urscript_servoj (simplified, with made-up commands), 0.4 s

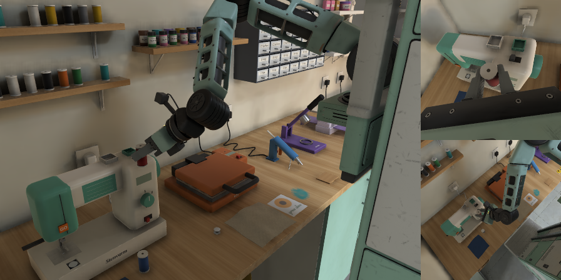R joints -17 64 52 122 39 -72 132, 597 311 307, 72 37 -59, 46 -89 0, 26. Torso joints 891. Camera -58 716 653, 65 -65 -38, -71 -71 0
servoj([-0.2937, 1.1242, 0.8994, 2.1214, 0.6751, -1.2484, 2.3102])
rq_move(194)
set_torso([0.891])

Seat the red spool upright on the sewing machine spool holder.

servoj([-0.2772, 1.1068, 0.9063, 1.8636, 0.7986, -1.0925, 2.1424])
rq_move(208)
